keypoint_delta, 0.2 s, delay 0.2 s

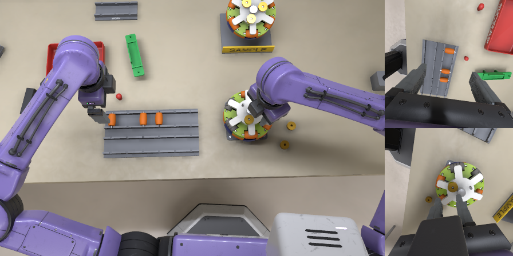R 177 828 283, 1 100 0, -54 1 84, 32. L -219 788 307, 0 100 0, -3 0 100, 94. Base. Camera 963, 0 96 29, 100 0 0

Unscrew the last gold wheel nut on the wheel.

R469533496495499498501499502 L500500500 B500500500
